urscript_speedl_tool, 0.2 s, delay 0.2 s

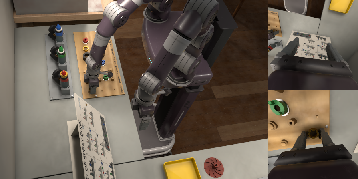R -38 1302 867, -1 100 0, 22 0 -98, 50. L 165 958 526, 0 100 0, 23 0 -97, 94. Base. Camera 1315, 12 82 56, 99 -15 0

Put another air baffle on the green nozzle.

speedl(in_tool([-0.002, -0.001, 0.000, 0.00, 0.00, 0.00]), a=5) # right
rq_move(174) # right
speedl(in_tool([0.000, 0.000, 0.000, 0.00, 0.00, 0.00]), a=5) # left
rq_move(0) # left
set_base([0.000, 0.000, 0.00])
